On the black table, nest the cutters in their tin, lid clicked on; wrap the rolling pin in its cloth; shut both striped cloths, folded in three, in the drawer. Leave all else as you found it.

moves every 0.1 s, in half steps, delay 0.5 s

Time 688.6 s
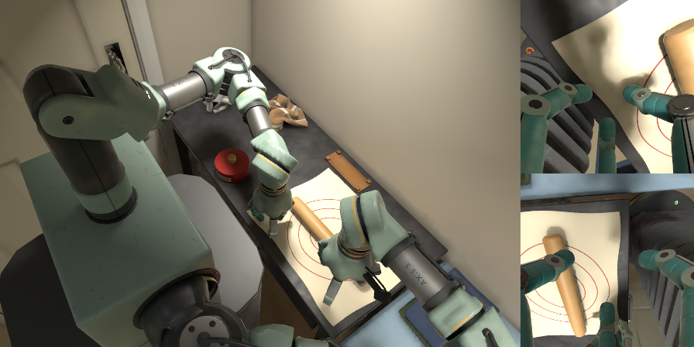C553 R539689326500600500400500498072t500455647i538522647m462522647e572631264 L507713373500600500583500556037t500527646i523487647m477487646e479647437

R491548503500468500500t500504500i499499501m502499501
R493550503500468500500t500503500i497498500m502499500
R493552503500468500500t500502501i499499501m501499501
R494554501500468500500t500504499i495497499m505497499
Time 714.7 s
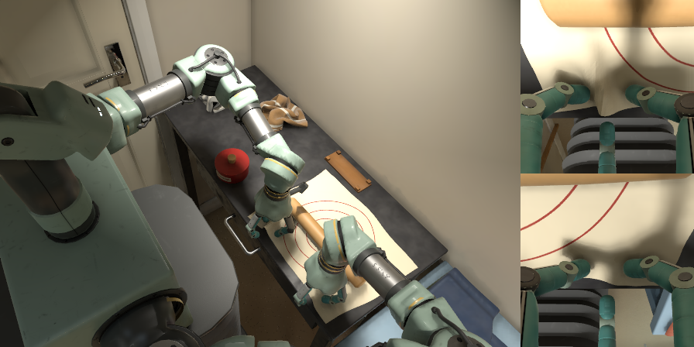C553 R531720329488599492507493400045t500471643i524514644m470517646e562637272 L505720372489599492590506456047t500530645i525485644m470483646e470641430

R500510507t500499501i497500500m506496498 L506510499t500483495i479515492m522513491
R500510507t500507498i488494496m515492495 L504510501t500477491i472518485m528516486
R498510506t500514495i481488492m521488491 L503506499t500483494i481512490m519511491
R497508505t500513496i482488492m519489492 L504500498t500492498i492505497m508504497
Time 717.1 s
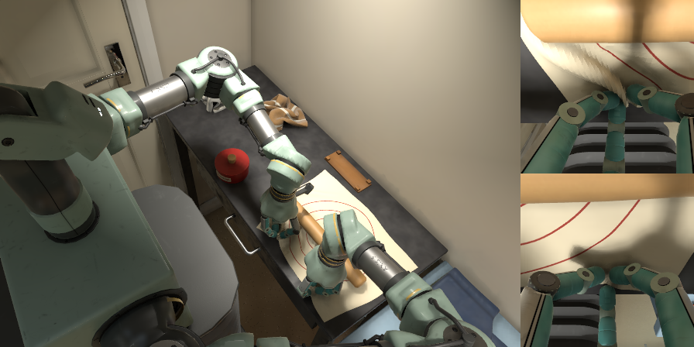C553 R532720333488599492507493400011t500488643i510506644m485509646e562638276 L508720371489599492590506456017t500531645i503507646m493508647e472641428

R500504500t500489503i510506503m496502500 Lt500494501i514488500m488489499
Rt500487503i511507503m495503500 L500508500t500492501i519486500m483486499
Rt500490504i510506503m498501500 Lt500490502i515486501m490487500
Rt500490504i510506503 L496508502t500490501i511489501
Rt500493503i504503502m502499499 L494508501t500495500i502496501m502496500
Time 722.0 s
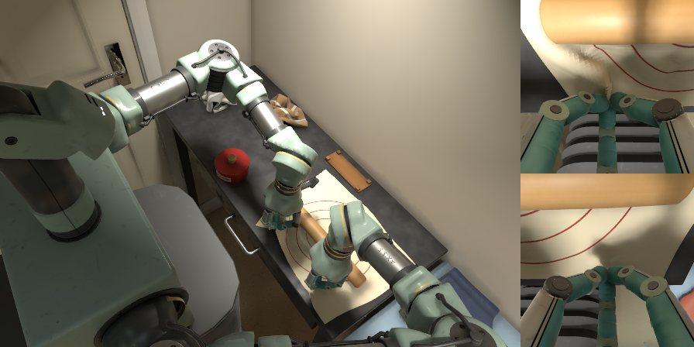C553 R534714334488599492507493400000t500493648i506504648m493504648e562633275 L510713372488599492590507456000t500512645i506497643m495497644e473636428

hold
hold
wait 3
R498494499t500524484i471483475m529483475 L500496500
R499488497t500521487i474485479m525485479 L502494501
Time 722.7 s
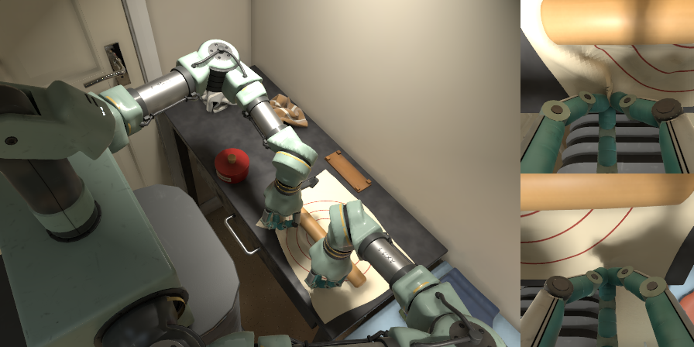C553 R534714334488599492507493400000t500495646i505503647m495503647e562634276 L510714372488599492590507456000t500512645i506497644m495497644e473636428

R501478496t500515490i481488485m519489485 L503490502
R502468494t500504497i493495495m507496495 L505486503
R503460492t500493500i506503500m495503500 L507484504
R503454492t500496500i504502500m497502500 L510482507
R504452491t500492500i508505500m493504500 L512482508
R504450491t500496500i504502500m496502500 L513482506
R503450492t500493500i507504500m493504500 L513482506
R503450492t500496500i503502500m496502500 L514484507
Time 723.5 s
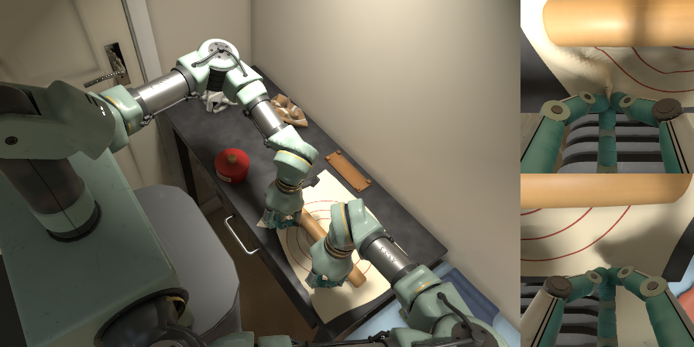C553 R534713334488599492507493401000t500494647i505503647m494503647e562632275 L511713372488599492590507456000t500512645i506497644m495497644e473636428

R503456492t500494500i506503500m494504500 L513484509
R502464494i504502500m496502500 L513484509
R501474496t500494500i506503500m495503500 L513484509
Rt500496500i504502500 L513486506
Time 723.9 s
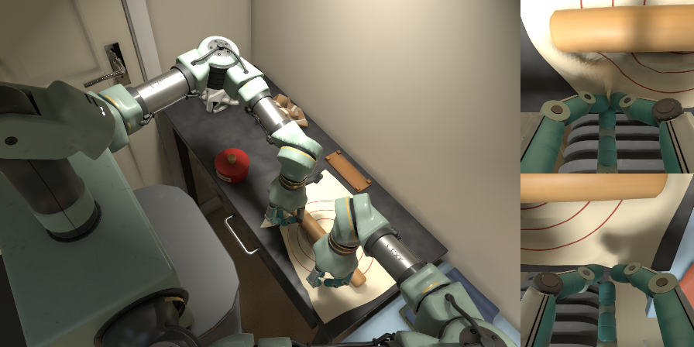C553 R535706332488599492507493400012t500486646i512507646m488507646e562628273 L513710373488599492590507456000t500512645i506497644m495497644e474634428

Rt500495500i505503500m495503500 L510488507
Rt500496500 L507492504
Rt500495500i504503500m495503500 L503494502
Rt500497500
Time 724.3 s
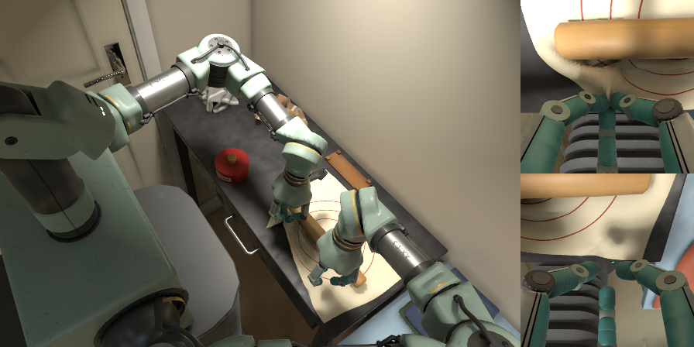C553 R536699331488599492507493400024t500480646i517510646m483510646e562623271 L515708374488599492590507456000t500512645i506497644m495497644e474632427

hold
Rt500499500i502501500
Rt500499500
L497498501
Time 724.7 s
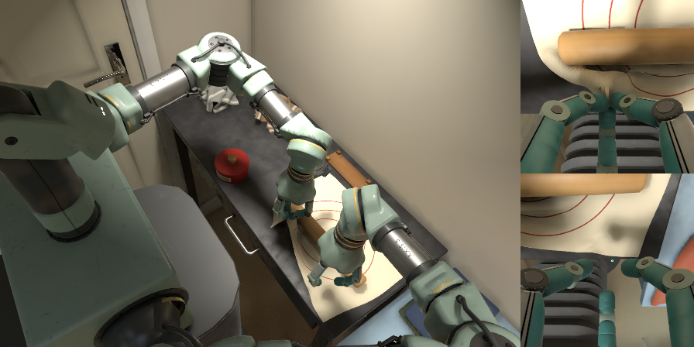C553 R536697331488599492507493400036t500474646i522513646m478513646e562622270 L517707375488599492590507456000t500512645i506497644m495497644e475631427

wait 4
L499496502
L501496503
L504494505
L507494507
L509492508
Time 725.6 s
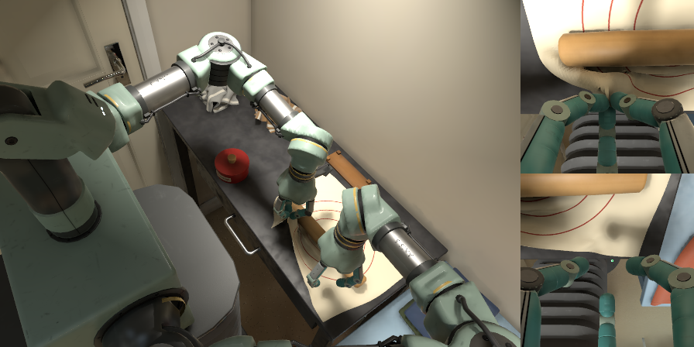C553 R536697331488599492507493400044t500470646i526515646m474515646e562622270 L518707375488599492590507456000t500512645i506497644m495497644e475631427

L512492510
L512492510
L514494512
L514496512
L515496510
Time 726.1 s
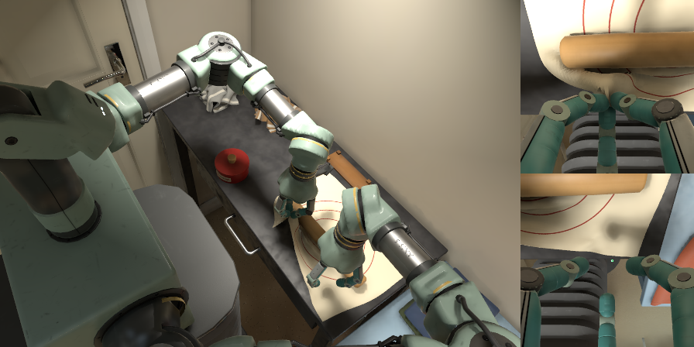C553 R536697331488599492507493400044t500470646i526515646m474515646e562622270 L519706376488599492590507456000t500512645i506497644m495497644e475631427

L515496510
L515498510
L512498510
L512498510
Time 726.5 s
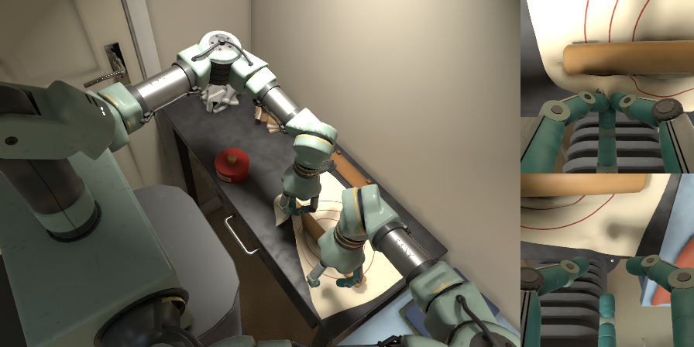C553 R536697331488599492507493400044t500470646i526515646m474515646e562622270 L521705378488599492590507456000t500512645i506497644m495497644e475630426

L509498508
L506498506
hold
L499498502
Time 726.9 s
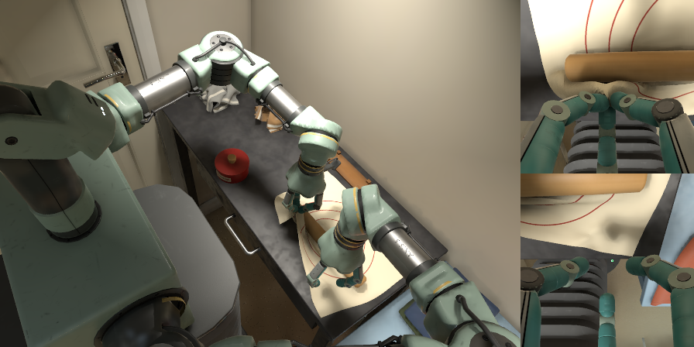C553 R536697331488599492507493400044t500470646i526515646m474515646e562622270 L523705379488599492590507456000t500512645i506497644m495497644e476630426

hold
hold
hold
hold
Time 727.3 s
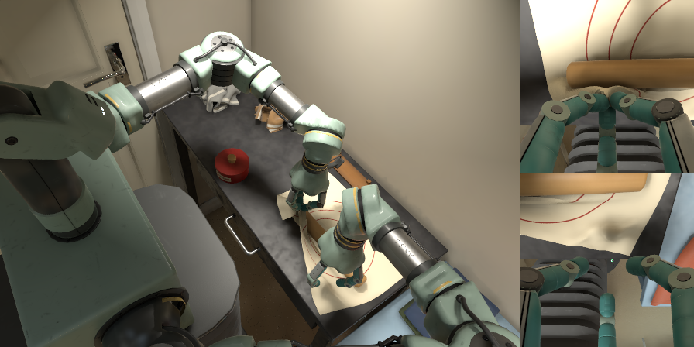C553 R536697331488599492507493400044t500470646i526515646m474515646e562622270 L525705381488599492590507456000t500512645i506497644m495497644e476630425

R495500504504502498500
R491504506507504493500
R486510514513508487500t500504499i496497499m504498499
R480516520520514480500t500502500i498499500m502499500
R473520526525518476500t500505499i494496498m506496498
R468524530529520471500t500501501i499500501m500500501
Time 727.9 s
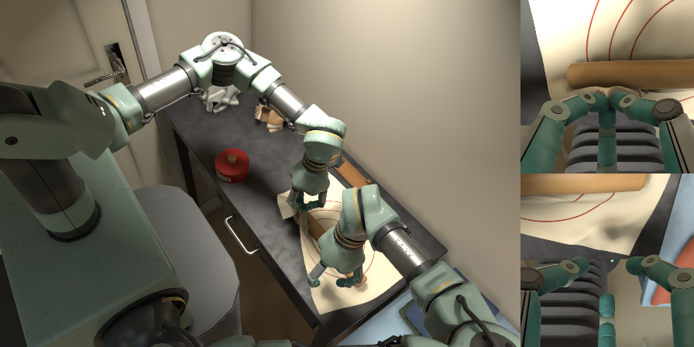C553 R536697331488599492507493400044t500470646i526515646m474515646e562622270 L526706381488599492590507456000t500512645i506497644m495497644e476630425

R466526533532522470500t500503499i496498499m504498499
R465528535532522470500t500500501i501500501m499501501
R468528534530522472500
R469526532529520474500i501501501
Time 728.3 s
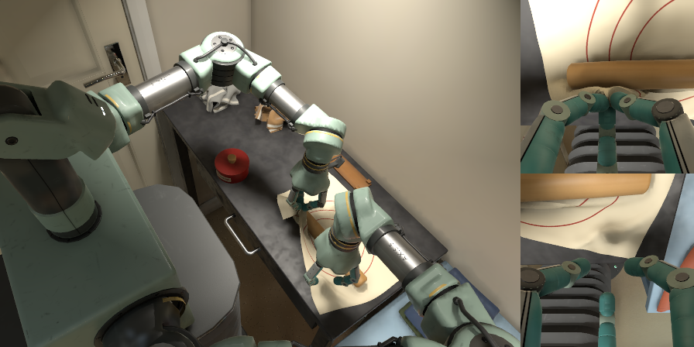C553 R535699333493600498503498400039t500473646i524514646m476514646e562624270 L526706381488599492590507456000t500512645i506497644m495497644e476630425

R474528528525518476500
R477526523521514483500
R485528516
R491528511509504494500
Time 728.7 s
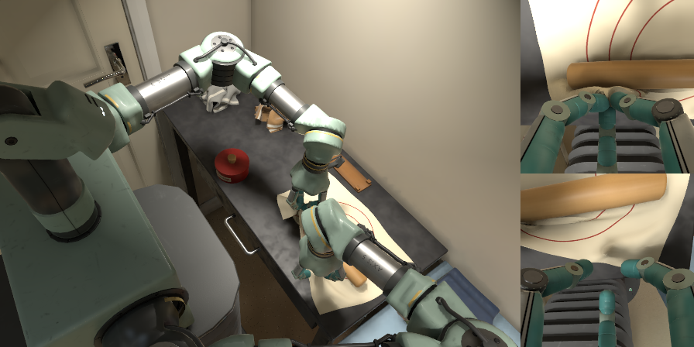C553 R531703338509599512493513401033t500475646i521512646m479512646e562628273 L526705381488599492590507456000t500512645i506497644m495497644e476630425

R496530507
R498528506
R499528504
R499526504
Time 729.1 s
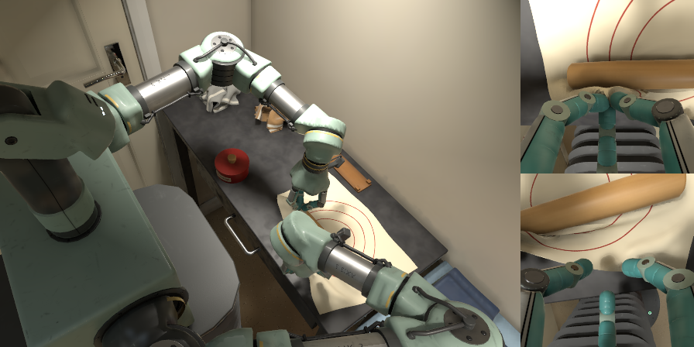C553 R528707342522595523487526404036t500474647i522513647m478513646e561634281 L526706381488599492590507456000t500512645i506497644m495497644e476630425

R501524503
R504518505
R508510506
R511504505500500500500
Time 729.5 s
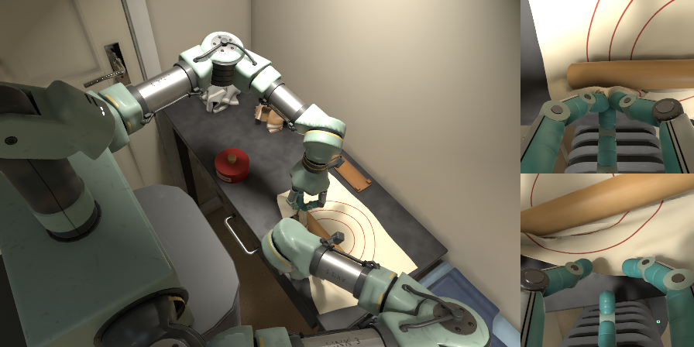C553 R527712345526593527485532406036t500474647i522513647m478513646e561639283 L526706381488599492590507456000t500512645i506497644m495497644e476630425

R514500504
R517498504
R517498504
R517498504
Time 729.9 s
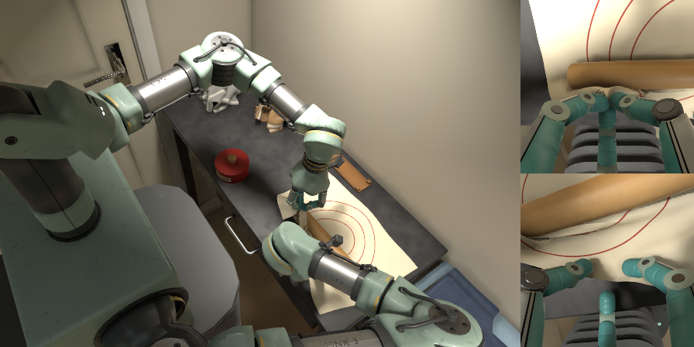C553 R527716345526593527485532406036t500474647i522513647m478513646e560642283 L526706381488599492590507456000t500512645i506497644m495497644e476630425

R515498503
R514498504e503494492
R511498502e502490497
R508498503e501494498
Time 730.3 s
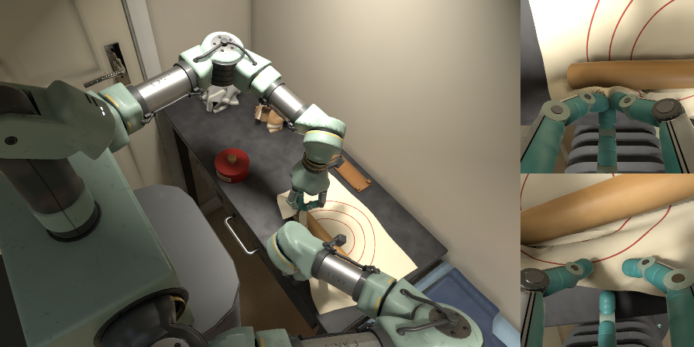C553 R530717346526593527485531406036t500474647i522513647m478513646e560642282 L526706381488599492590507456000t500512645i506497644m495497644e476630425

hold
hold
hold
hold
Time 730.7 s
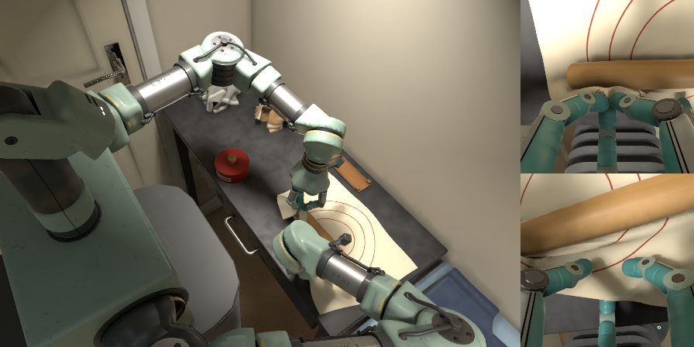C553 R532717347526593527485532406036t500474647i522513647m478513646e561642280 L526706381488599492590507456000t500512645i506497644m495497644e476630425

hold
hold
hold
hold
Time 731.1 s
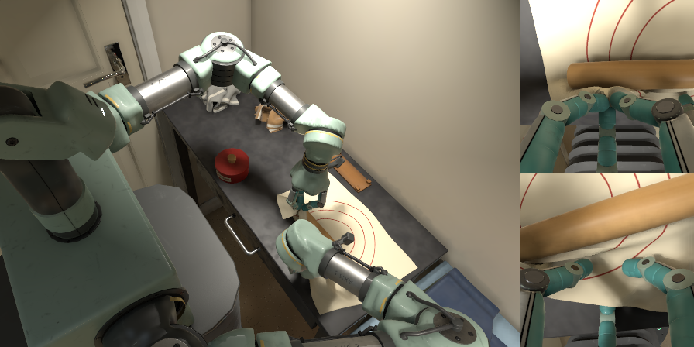C553 R534717347526593527485531406036t500474647i522513647m478513646e561641280 L526706381488599492590507456000t500512645i506497644m495497644e476630425

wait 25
R499496497
R500496493
R503496488
R504498483
R507498478
R507498476
R508498474
R508498474
R508498474498498499500
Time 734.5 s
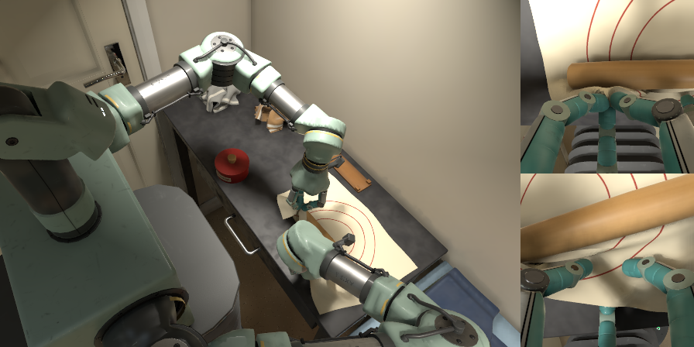C553 R534717346526593527485531406036t500474647i522513647m478513646e561641279 L526706381488599492590507456000t500512645i506497644m495497644e476630425

R506498473
R506496473497496501500
R506498473496494499500
R506498473494492501500
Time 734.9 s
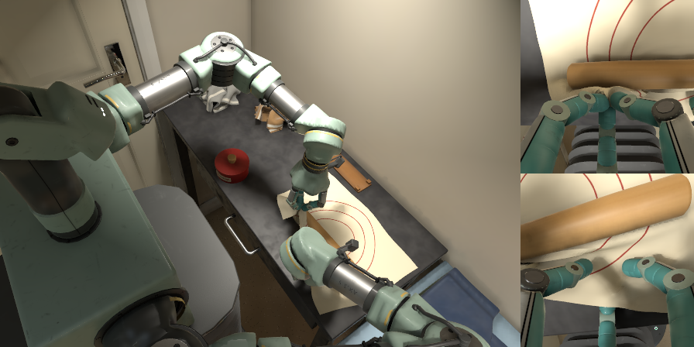C553 R535717343526593527485532406036t500474647i522513647m478513646e561640275 L526706381488599492590507456000t500512645i506497644m495497644e476630425

R506498473496492499500
R506498473496492499500
R505498474496492499500
R503496481
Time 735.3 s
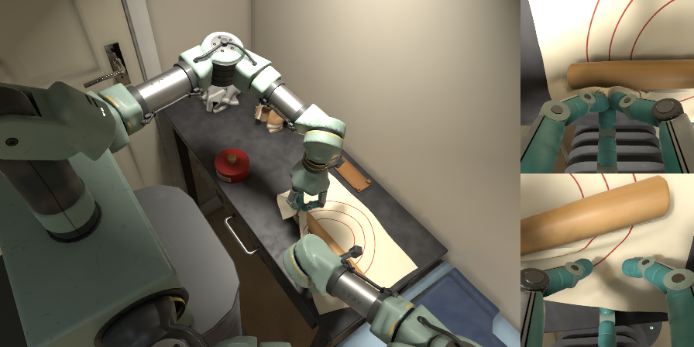C553 R537717339526593527486531406036t500474647i522513647m478513646e562640271 L526706381488599492590507456000t500512645i506497644m495497644e476630425

R502496487497496501500
hold
R498498496
hold
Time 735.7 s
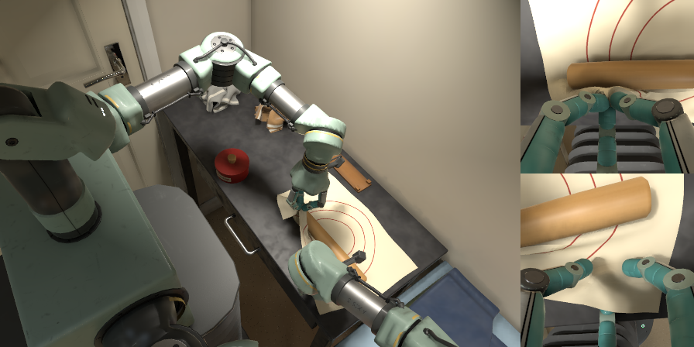C553 R538717334525594525490528405036t500474647i522513647m478513646e562639266 L526706381488599492590507456000t500512645i506497644m495497644e476630425

hold
hold
hold
Rt500503499i498498499m502499499
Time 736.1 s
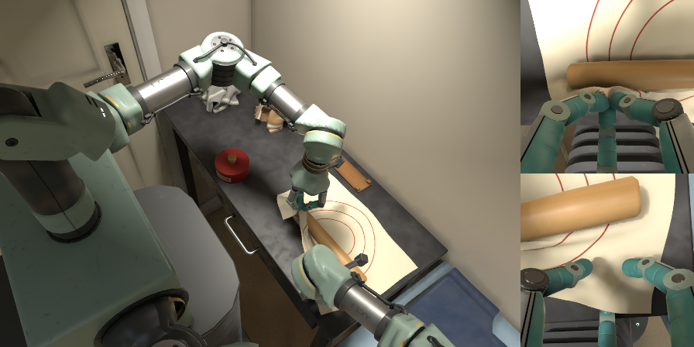C553 R539717332524594525492527404036t500474647i522513647m478513646e561638263 L526706381488599492590507456000t500512645i506497644m495497644e476630425

Rt500508497i491494496m508495497
Rt500503499i497498499m502498499
Rt500507498i491495497m508495497
R497498498t500497502i503502502m497502502
Rt500504499i495497498m506497498
Rt500498501i503502502m498502502
R496498499t500504499i496498499m504498499
